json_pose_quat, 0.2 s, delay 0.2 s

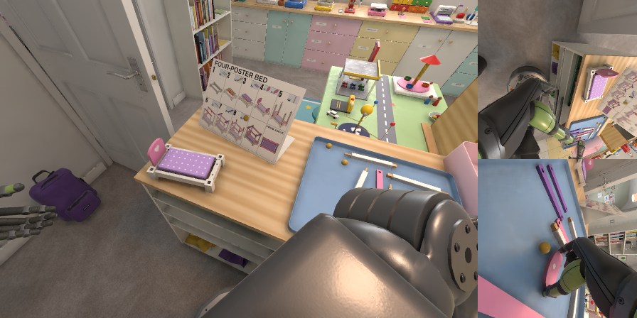R -64 -654 18, 24 -43 -87, 88 48 0, 58, tips 15 -3 125, 15 97 126, 6 44 69, -10 40 61, -21 40 55. L 502 173 247, -24 -95 -18, -18 -14 97, 96, tips 15 12 123, 21 -106 124, 4 -106 125, -13 -107 122, -28 -104 102. Base. Head -37 49. Camera 82 -48 620, 52 -39 -76, -61 -80 0
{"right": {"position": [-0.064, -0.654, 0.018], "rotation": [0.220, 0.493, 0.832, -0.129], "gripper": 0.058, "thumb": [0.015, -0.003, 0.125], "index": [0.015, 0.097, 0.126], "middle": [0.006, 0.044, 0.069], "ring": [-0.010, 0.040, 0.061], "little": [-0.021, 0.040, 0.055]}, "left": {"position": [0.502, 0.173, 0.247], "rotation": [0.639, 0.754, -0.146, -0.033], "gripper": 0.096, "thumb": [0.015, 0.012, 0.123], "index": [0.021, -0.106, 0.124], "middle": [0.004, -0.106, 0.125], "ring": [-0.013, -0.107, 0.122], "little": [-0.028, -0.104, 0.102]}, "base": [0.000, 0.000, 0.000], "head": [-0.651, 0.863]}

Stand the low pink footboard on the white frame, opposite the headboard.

{"right": {"position": [-0.047, -0.642, 0.061], "rotation": [0.215, 0.502, 0.828, -0.125], "gripper": 0.043, "thumb": [0.014, 0.007, 0.126], "index": [0.015, 0.088, 0.128], "middle": [0.006, 0.044, 0.065], "ring": [-0.010, 0.041, 0.057], "little": [-0.021, 0.041, 0.052]}, "left": {"rotation": [0.640, 0.754, -0.145, -0.033]}}
